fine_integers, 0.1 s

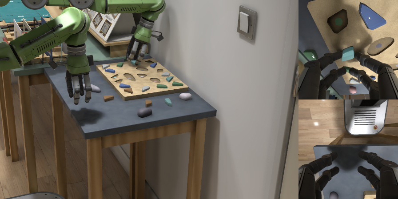R 218 -186 76, 2 0 -100, 0 100 0, 41, tips 18 -29 146, 18 29 146, -18 28 146, -18 -28 146. L 551 175 39, -34 8 -94, -22 -98 0, 23, tips 18 19 147, 18 -20 147, -18 -11 144, -18 10 144. Base. Camera -178 -1640 757, 37 83 -42, 92 -40 2
21807,-18600,7572,-48,31233,-50,4138,1839,-2866,14647,1842,2872,14626,-1842,2833,14628,-1842,-2823,14635,55112,17476,3908,-30362,3384,5451,2337,1847,1918,14692,1842,-2019,14675,-1842,-1097,14429,-1842,965,14355,0,0,0

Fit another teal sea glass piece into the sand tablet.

21780,-18602,7580,-48,31220,-53,4116,1839,-2853,14646,1842,2922,14626,-1842,2867,14635,-1842,-2856,14642,55095,17549,3742,-30370,3349,5474,2748,1847,2118,14692,1842,-2319,14675,-1842,-1397,14429,-1842,1265,14355,-8,-5,0
